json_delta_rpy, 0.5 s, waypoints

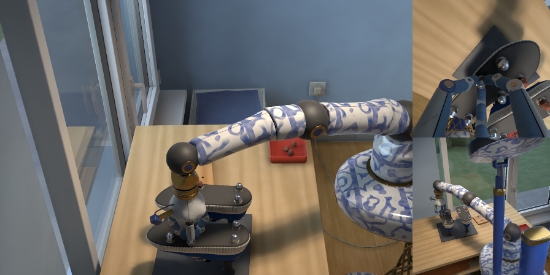R 625 304 173, 0 0 -100, 16 -99 0, 13, tips 0 -14 146, 13 7 145, -13 8 146. Base. Camera 473 1354 1278, 7 -80 -60, -100 -5 -6

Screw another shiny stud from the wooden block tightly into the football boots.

{"arm": {"position": {"x": 0.0, "y": -0.5, "z": 3.5}, "rotation": {"roll": 0.0, "pitch": 0.0, "yaw": -23.6}, "grip": 0.16, "thumb": {"thumb_x": 0.0, "thumb_y": -6.7, "thumb_z": 0.5}, "index": {"index_x": 5.0, "index_y": 3.3, "index_z": 0.5}, "middle": {"middle_x": -5.4, "middle_y": 2.8, "middle_z": 0.4}}, "base": {"forward": 0.0, "left": -0.1, "turn_left": 0.0}}
